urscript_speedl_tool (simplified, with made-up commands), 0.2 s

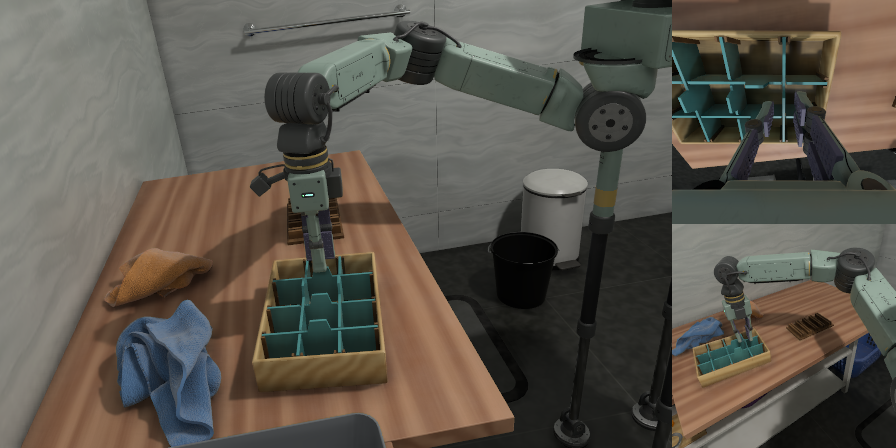R -69 423 741, 0 100 0, 1 0 100, 26. Camera 517, -5 45 89, 99 10 0

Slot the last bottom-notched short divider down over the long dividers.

speedl(in_tool([0.000, 0.000, -0.169, 0.00, 0.00, 0.00]), a=5)
rq_move(114)
